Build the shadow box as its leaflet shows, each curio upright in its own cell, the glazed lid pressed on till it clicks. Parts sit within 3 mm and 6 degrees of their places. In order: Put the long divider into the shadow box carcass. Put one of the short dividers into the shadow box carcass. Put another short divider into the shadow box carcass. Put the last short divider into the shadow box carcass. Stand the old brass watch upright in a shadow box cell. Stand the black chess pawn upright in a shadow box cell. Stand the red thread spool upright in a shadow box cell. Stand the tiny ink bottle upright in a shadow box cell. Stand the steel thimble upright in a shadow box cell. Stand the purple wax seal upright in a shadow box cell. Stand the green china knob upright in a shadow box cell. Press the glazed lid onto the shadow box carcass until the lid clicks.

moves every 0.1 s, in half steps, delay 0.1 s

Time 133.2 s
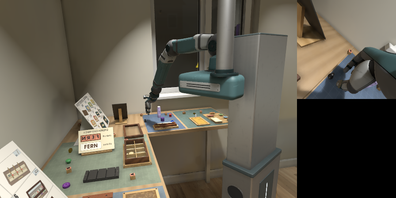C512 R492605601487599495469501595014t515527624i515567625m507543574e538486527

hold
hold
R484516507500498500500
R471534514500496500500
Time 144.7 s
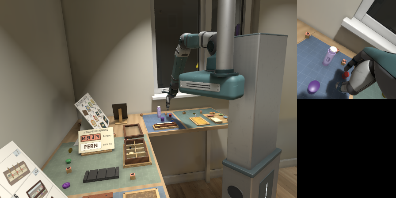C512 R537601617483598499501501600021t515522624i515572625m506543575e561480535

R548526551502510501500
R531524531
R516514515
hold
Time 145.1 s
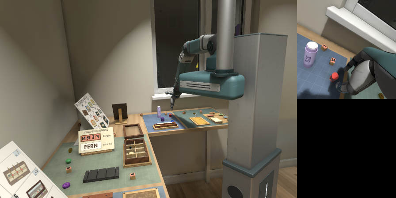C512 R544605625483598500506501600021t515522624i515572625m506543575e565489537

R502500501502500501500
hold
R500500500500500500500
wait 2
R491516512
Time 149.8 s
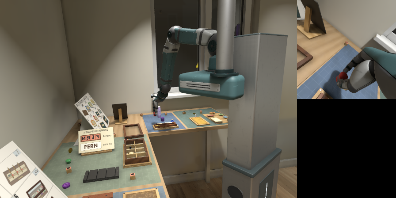C512 R503599576484599495472500596010t515529624i515564625m506544567e538465523

R445494399498480499500
R448496398498480499500
R449496394500478500500
R452496393500478500500
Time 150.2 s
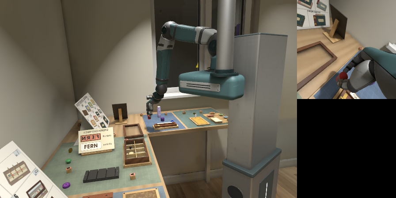C512 R493598556484599493458500591010t515529624i515564625m506544567e529461515

R455498392500478500500
R456500394498478499500
R456500392498476499500
R457502391499476502500
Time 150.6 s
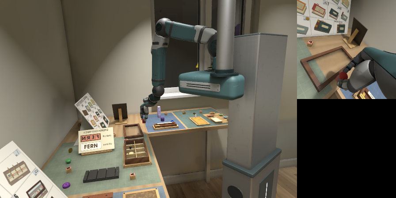C512 R484597534486599491444500583010t515529624i515564625m506544567e520459506

R460506389499476502500
R459510391498474499500
R458514393498474499500
R459518396500474500500
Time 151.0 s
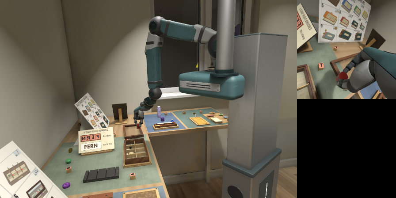C512 R476599512488599488430500571010t515529624i515564625m506544567e511460494

R458524404499476502500
R463528425499482502500
R474528451500488500500
R486522475500494500500
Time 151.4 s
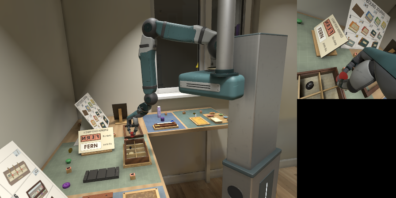C512 R468604495490599486420500560010t515529624i515564625m506544567e504465485

R494512489
hold
R499498497500500500500
hold
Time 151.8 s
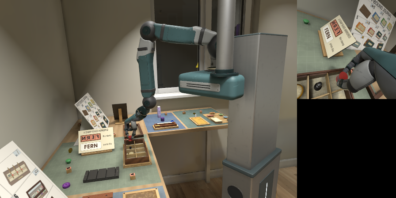C512 R467606493490598486419500558010t515529624i515564625m506544567e503467484

R500506500
R497520501503496499500
R496528500
R496532500
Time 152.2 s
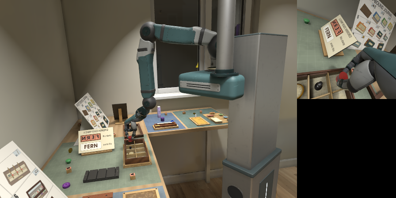C512 R467609493491599487418500557010t515529624i515564625m506544567e502470484

R500532500
R502530501
R502522501
hold
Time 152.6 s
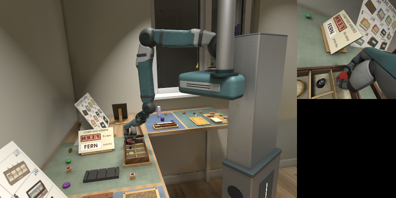C512 R466615493491599487418500557010t515529624i515564625m506544567e501476485

R500502500
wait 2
Rt501503499i501497499
Rt500501500i500499500
Rt500498500i500502500
hold
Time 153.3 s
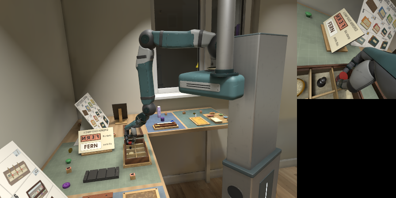C512 R466616493491599487418500557012t515528624i515565626m506544567e501476485

hold
hold
Rt500501500i500501500m500500502
Rm500499504
Rm500499505
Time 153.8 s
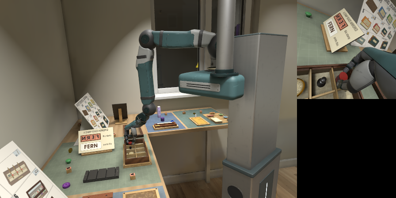C512 R466616493491599487418500557013t515527624i515566625m506544569e501476485

Rm500499504
Rm500500502
R500490500m500500502
R500474500
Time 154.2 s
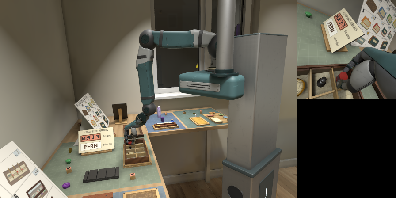C512 R466615493491599487418500557012t515528624i515567626m506543572e501476485

R501456503m500500502
R503448503
R514446519500504500500t500499500i500501500
R534452544501510498500
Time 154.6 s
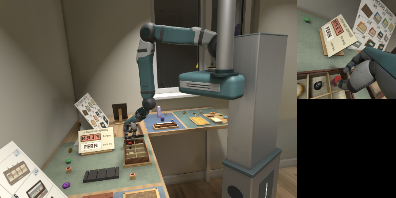C512 R468605494490599487418500558012t515528624i515567626m507543574e504466485

R551460567503516497500
R561468580503518497500t500499500
R563476585503520497500
R562480589503520497500
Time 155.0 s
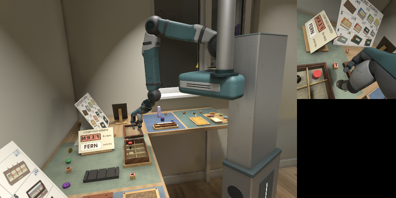C512 R479598509491599490426500568014t515526624i515568626m507543574e512459495

R563484591503520497500
R563488591503520497500
R565492592504520495500
R565494592504520495500
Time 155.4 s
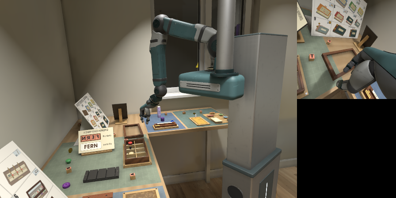C512 R491596527492599494437500578014t515526624i515568626m507543574e522456506

R565496592503520497500
R566498593503520497500
R567500591502520494500
R570500590502518494500
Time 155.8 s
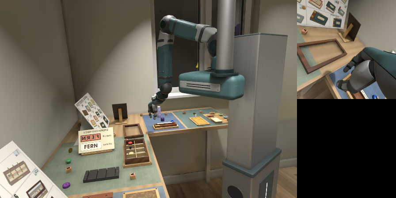C512 R505595546494600497449500586014t515526624i515568626m507543574e533456516

R571502588501518496500
R571504586503518497500
R571506586503518497500
R574508585501518496500
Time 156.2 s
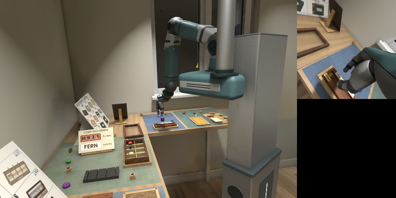C512 R519596563496600499460500592014t515526624i515568626m507543574e544457523

R575512583501516496500
R575514581501516496500
R573518576501514496500
R568522572501512496500
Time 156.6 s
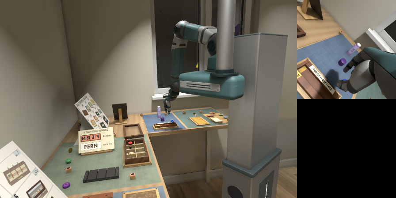C512 R533599580499600499471500596014t515526624i515568626m507543574e554462529

R555526556501510496500
R537526538501506498500
R521518519
R508508507502502501500
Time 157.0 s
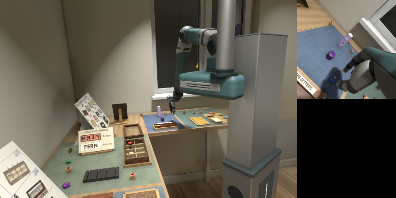C512 R541604589500600499476501597014t515526624i515568626m507543574e559468533

R504502501
hold
hold
hold
R495520507
